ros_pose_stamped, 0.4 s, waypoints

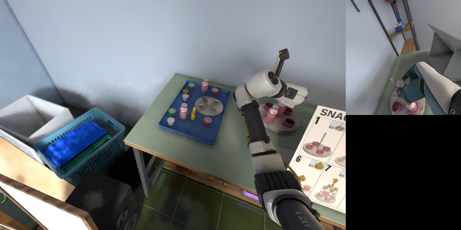R 539 -612 196, 58 -62 -53, -73 -68 -1, 12, tips 15 29 124, 15 66 125, 7 45 63, -10 42 56, -22 42 51. Base. Head -14 37. Camera 147 -34 575, 68 -19 -71, -24 -97 2
pose: {position: {x: 0.5394, y: -0.6124, z: 0.1961}, orientation: {x: 0.802, y: -0.348, z: 0.447, w: 0.191}}
gripper: {position: 0.0123}
thumb: {thumb_x: 0.0149, thumb_y: 0.0286, thumb_z: 0.1240}
index: {index_x: 0.0148, index_y: 0.0663, index_z: 0.1249}
middle: {middle_x: 0.0068, middle_y: 0.0454, middle_z: 0.0628}
ring: {ring_x: -0.0104, ring_y: 0.0422, ring_z: 0.0560}
little: {little_x: -0.0219, little_y: 0.0416, little_z: 0.0513}
base: {forward: 0.0000, left: 0.0000, turn_left: 0.000}
head: {pan: -0.246, tilt: 0.649}

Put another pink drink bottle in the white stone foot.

pose: {position: {x: 0.5075, y: -0.6706, z: 0.1488}, orientation: {x: 0.743, y: -0.459, z: 0.414, w: 0.255}}
gripper: {position: 0.0000}
thumb: {thumb_x: 0.0162, thumb_y: 0.0399, thumb_z: 0.1210}
index: {index_x: 0.0166, index_y: 0.0544, index_z: 0.1219}
middle: {middle_x: 0.0068, middle_y: 0.0455, middle_z: 0.0629}
ring: {ring_x: -0.0106, ring_y: 0.0424, ring_z: 0.0556}
little: {little_x: -0.0213, little_y: 0.0410, little_z: 0.0512}
head: {pan: -0.244, tilt: 0.649}
